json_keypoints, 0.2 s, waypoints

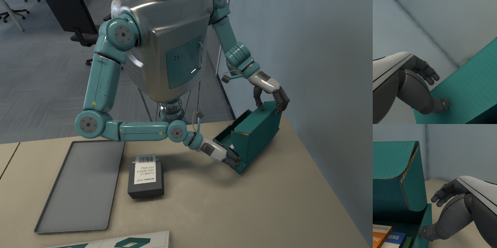R 533 -145 887, 32 66 -68, 95 -22 23, 56, tips 15 11 124, 21 82 126, 4 83 125. L 545 24 1016, 47 -1 -88, -88 0 -47, 43, tips 15 -18 124, 21 -76 126, 4 -76 125. Base. Camera 645 -483 1464, -45 43 -78, 69 72 0
{"right": {"points": [494.4, -224.0, 968.7, 497.1, -136.6, 878.1, 569.2, -153.5, 895.9], "thumb": [14.6, 11.3, 124.4], "index": [21.3, 82.2, 125.7], "middle": [4.0, 82.7, 125.4]}, "left": {"points": [489.0, 24.9, 1121.7, 517.9, 24.1, 1001.1, 573.0, 24.3, 1030.5], "thumb": [14.8, -18.5, 123.7], "index": [20.7, -76.0, 125.9], "middle": [4.2, -76.0, 124.9]}, "base": [0.0, 0.0, 0.000]}

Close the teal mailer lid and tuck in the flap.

{"right": {"points": [493.9, -222.0, 960.8, 492.8, -134.6, 868.3, 573.3, -153.5, 888.6], "thumb": [6.6, 2.4, 123.5], "index": [21.2, 82.4, 125.7], "middle": [4.0, 82.9, 125.4]}, "left": {"points": [491.1, 24.7, 1117.6, 520.0, 24.1, 996.9, 575.5, 24.3, 1026.7], "thumb": [15.7, -18.0, 124.6], "middle": [4.2, -76.3, 124.8]}, "base": [0.2, 0.0, 0.000]}
